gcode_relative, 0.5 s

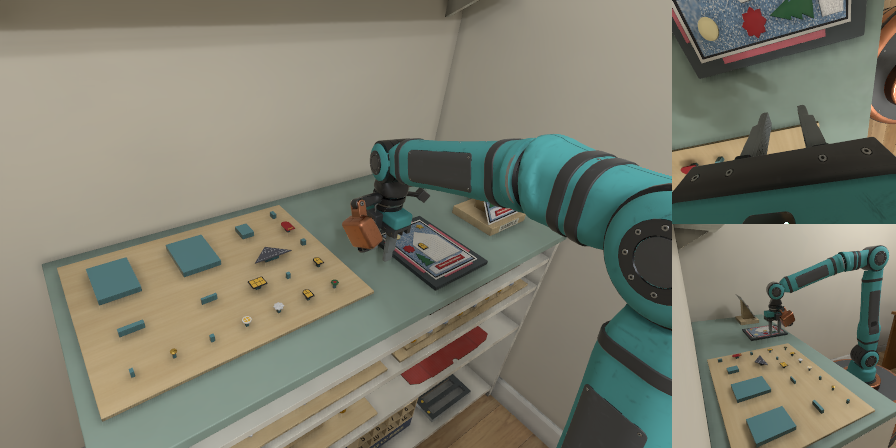R 528 -372 845, 0 -1 -100, -92 39 0, 38. Camera 247 365 1417, 40 -73 -55, -85 -52 8

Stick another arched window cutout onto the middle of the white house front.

G91 G1 X40.6 Y101.1 Z-2.1 A0.2 B0.0 C0.4 S38.0
